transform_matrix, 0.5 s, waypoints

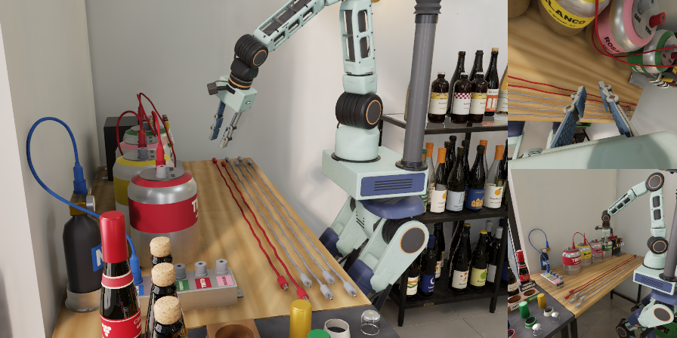R 449 -28 230, 24 -39 -89, 55 -70 46, 30. Base. Camera 671 1325 551, -22 -93 -29, -97 23 0
matrix: 0.798 0.552 0.244 0.449 0.601 -0.698 -0.390 -0.028 -0.045 0.457 -0.888 0.230; gripper: 0.030
base: 0.000 0.000 0.000

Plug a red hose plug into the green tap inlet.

matrix: 0.569 0.809 0.150 0.426 0.702 -0.383 -0.600 -0.200 -0.428 0.446 -0.786 0.179
